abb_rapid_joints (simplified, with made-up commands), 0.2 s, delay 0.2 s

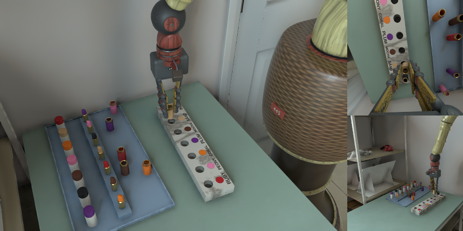R joints 13 25 26 107 0 22 84, 512 -110 868, 0 0 -100, 99 -13 0, 20. Torso joints 274. Base. Camera 799 549 1480, -31 -68 -67, -91 42 0
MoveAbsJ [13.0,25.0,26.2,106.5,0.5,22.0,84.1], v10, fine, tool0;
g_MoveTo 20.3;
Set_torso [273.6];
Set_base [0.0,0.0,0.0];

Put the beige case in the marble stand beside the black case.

MoveAbsJ [13.3,25.5,26.8,106.6,-0.8,21.0,80.5], v20, fine, tool0;
g_MoveTo 14.6;
Set_base [0.1,0.0,0.0];
